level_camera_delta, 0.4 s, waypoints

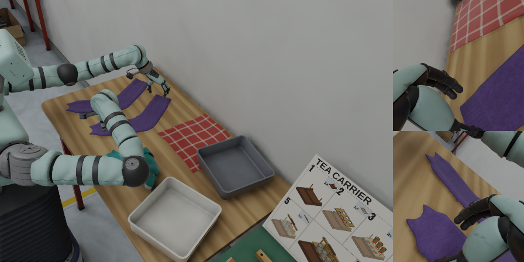R -279 901 967, -1 100 0, -27 0 96, 54, tips 13 6 105, 18 73 105, 3 73 105. L -85 903 1190, 2 99 12, -98 0 20, 54, tips 13 -6 105, 18 -73 105, 4 -73 106. Base. Camera 1784, 7 68 73, 100 -10 0

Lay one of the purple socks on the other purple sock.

R488550527500500499501t500499500i500500500 L513549513498500501501t500501500i500500500 B500500500
